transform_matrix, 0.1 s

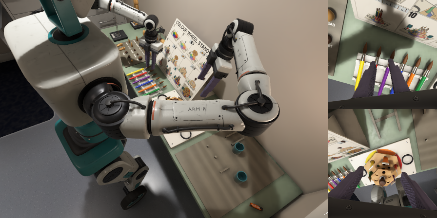R 452 -195 237, -20 17 -97, -64 -77 0, 90. L 460 199 73, -9 -1 -100, 28 -96 -1, 30. Base. Camera -13 -482 787, 38 44 -82, 77 -63 2
right matrix: 0.741 -0.641 -0.200 0.452 -0.618 -0.767 0.169 -0.195 -0.262 -0.002 -0.965 0.237; gripper: 0.090
left matrix: 0.956 0.280 -0.085 0.460 0.280 -0.960 -0.013 0.199 -0.085 -0.012 -0.996 0.073; gripper: 0.030
base: 0.000 0.000 0.000

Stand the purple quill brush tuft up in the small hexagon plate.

right matrix: 0.741 -0.641 -0.200 0.453 -0.618 -0.767 0.169 -0.195 -0.262 -0.002 -0.965 0.237
left matrix: 0.985 -0.031 -0.171 0.463 -0.030 -1.000 0.007 0.206 -0.171 -0.001 -0.985 0.067
